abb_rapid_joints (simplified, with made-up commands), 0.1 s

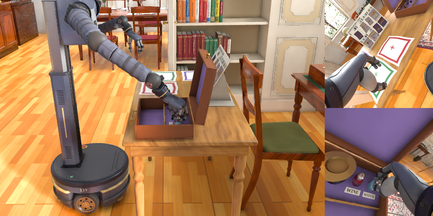R joints 63 62 -98 47 126 -21 -25, 581 -600 84, 5 6 -100, 98 -18 4, 9, tips 18 32 124, 24 54 125, 6 58 124, -10 42 56, -22 42 51. L joints -27 47 17 144 54 -73 0, 330 270 205, 0 0 -100, -86 51 0, 52, tips 15 -13 125, 23 -81 126, 6 -80 125, -10 -40 66, -22 -39 59. Torso joints 769. Base. Camera 500 -2034 742, 0 92 -39, 100 -1 -2
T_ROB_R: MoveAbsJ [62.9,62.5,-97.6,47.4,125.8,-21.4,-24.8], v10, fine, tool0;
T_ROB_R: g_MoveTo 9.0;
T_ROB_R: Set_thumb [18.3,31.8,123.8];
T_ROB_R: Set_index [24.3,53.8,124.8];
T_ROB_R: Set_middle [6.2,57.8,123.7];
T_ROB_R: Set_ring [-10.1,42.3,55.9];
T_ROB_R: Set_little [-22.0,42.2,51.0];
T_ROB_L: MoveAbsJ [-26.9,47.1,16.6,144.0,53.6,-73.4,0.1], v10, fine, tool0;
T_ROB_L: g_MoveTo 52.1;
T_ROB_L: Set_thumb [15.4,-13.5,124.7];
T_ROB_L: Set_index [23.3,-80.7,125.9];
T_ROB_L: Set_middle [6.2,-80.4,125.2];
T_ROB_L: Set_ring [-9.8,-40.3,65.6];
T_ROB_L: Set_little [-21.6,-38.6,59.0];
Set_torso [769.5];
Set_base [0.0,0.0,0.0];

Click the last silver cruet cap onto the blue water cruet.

T_ROB_R: MoveAbsJ [60.9,61.1,-96.0,45.0,127.5,-22.2,-27.4], v100, fine, tool0;
T_ROB_R: g_MoveTo 0.4;
T_ROB_R: Set_thumb [18.7,53.2,116.0];
T_ROB_R: Set_index [21.2,45.8,120.7];
T_ROB_R: Set_middle [5.7,48.0,119.8];
T_ROB_R: Set_ring [-10.5,41.8,56.5];
T_ROB_R: Set_little [-21.7,42.2,50.9];
T_ROB_L: MoveAbsJ [-25.9,47.3,15.7,144.0,53.2,-73.9,0.8], v40, fine, tool0;
T_ROB_L: Set_thumb [15.4,-13.6,124.7];
T_ROB_L: Set_middle [6.3,-80.7,125.1];
T_ROB_L: Set_little [-21.4,-38.6,59.1];
